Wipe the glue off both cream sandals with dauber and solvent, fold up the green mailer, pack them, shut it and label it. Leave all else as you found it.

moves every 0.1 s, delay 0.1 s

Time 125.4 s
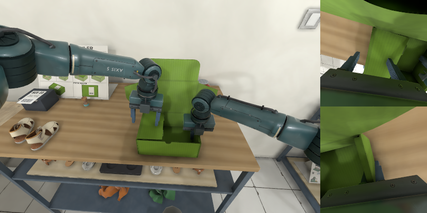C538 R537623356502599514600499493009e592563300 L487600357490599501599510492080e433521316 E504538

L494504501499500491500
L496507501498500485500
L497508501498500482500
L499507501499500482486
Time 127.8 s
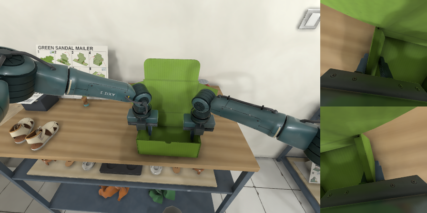C538 R537623356502599514600499492009e592563300 L486619360501599514600500492029e429530317 E504538

L493503501500500504490e504496500
L492503501500500505490
L491503501500500505490
L492503501500500505490
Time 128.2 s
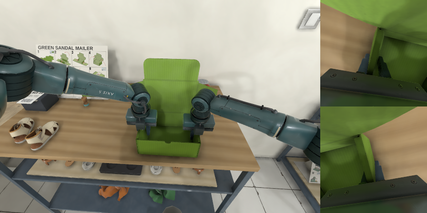C538 R537623356502599514600499492009e592563300 L485619360501599514600500492023e428529317 E504538

L494504501500500505490
L495504501500500504490
L496504501500500504490
L496504501500500505491
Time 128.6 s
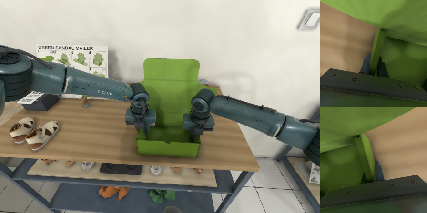C538 R537623356502599514600499492009e592563300 L484619360500599514600501492016e428529317 E504538

L497504501500500504492
L498504501500500504493
L499504501500499504493
L500504500500500504494
